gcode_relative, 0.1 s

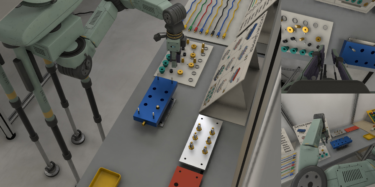R 562 252 969, 0 0 -100, 31 -95 0, 22. Base. Camera 1073 -720 2029, -39 53 -75, 85 52 -8

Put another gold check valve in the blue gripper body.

G91 G1 X-3.1 Y21.6 Z-9.3 A-0.3 B0.1 C0.7 S21.7
